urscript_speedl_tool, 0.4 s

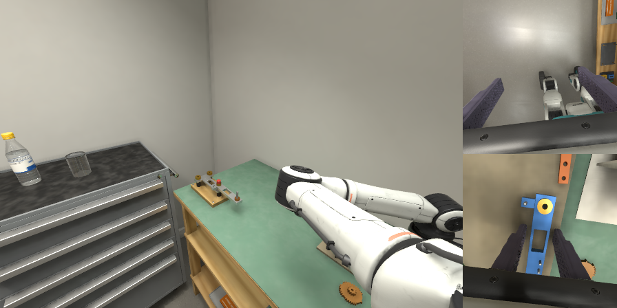R 439 538 312, 0 100 0, -78 0 -63, 45. L -343 242 64, 0 100 0, 77 0 64, 128. Base. Head -40 25. Camera 561, 0 42 91, 100 0 0

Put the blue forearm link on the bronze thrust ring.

speedl(in_tool([0.001, 0.001, 0.002, 0.00, 0.00, 0.00]), a=5) # right
rq_move(244) # right
speedl(in_tool([0.000, 0.000, 0.000, 0.00, 0.00, 0.00]), a=5) # left
rq_move(0) # left
set_base([0.000, 0.000, 0.000])
set_head([0.00, 0.00])
